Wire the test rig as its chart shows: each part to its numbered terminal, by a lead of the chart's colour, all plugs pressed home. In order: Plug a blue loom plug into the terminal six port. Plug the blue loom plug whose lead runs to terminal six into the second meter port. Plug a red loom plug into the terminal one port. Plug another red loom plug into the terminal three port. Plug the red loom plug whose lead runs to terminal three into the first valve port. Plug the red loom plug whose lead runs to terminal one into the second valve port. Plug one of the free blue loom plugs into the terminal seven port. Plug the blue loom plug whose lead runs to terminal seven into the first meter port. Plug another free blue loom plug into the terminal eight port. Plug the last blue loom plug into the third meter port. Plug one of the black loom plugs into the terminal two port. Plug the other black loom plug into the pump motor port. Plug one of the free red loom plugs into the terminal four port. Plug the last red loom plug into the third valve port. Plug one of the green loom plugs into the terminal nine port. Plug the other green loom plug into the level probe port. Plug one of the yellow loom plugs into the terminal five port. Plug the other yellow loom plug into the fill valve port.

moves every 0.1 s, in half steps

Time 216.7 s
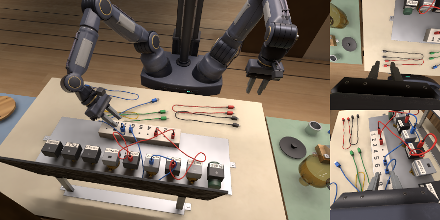C549 R455673385561577482472499404031e436588462 L588637395500600500401500514031e602570472

R516472537514550536500 L521498505
R523486542517554533500 L508500503
R527496546520556530500
R528502548520556528500
R531506548525558526500
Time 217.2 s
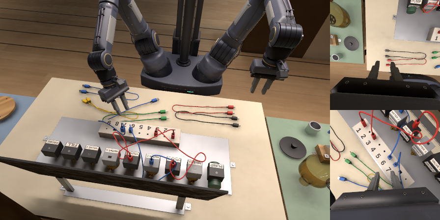C549 R460670396525593475432499427031e450574478 L590637395500600500401500514031e602571473

R530506546526558522500 L500498503
R531506545529560519500
R531506545532560517500
R531508545534560512500
R531508545534560510500
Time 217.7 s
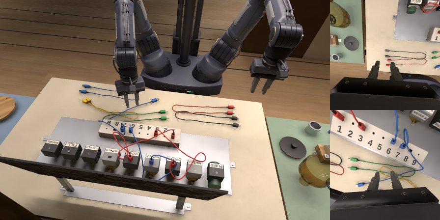C549 R468672407500600494405499470031e461571477 L590637395500600500401500514031e602571473

R533508543535560505500
R533506543535558503500e539506463
R531506542534558498500
R533506541533558494500
R530506541534558490500
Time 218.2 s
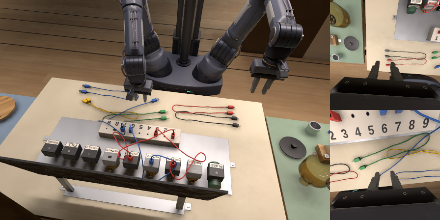C549 R477674418504597524402499522031e469573468 L590637395500600500401500514031e602571473

R531508542534558487500
R530508541530556485500
R531510542529558481500
R531516542528558477500
R531522545525558474500
